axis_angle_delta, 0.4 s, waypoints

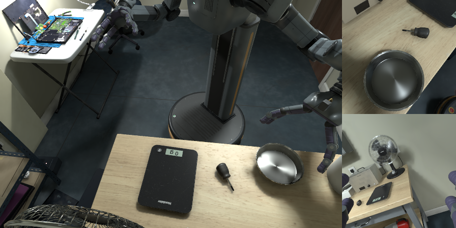R 535 -85 1121, 65 76 -7, 68 -62 -40, 151, tips 22 -87 176, 22 87 176, -22 87 176, -22 -87 176. L 338 634 1007, 64 -6 -77, -7 -100 2, 151, tips 22 101 167, 22 -100 168, -22 -100 168, -22 100 168. Camera 832 707 1586, -37 -53 -77, -79 61 -3

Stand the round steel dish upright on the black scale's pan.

right position: 0.0 0.0 0.0
left position: -1.3 1.0 -1.0; rotation: 0.17 0.83 0.53 6.7; thumb: 0.0 0.0 0.0; index: 0.0 0.0 0.0; middle: 0.0 0.0 0.0; ring: 0.0 0.0 0.0
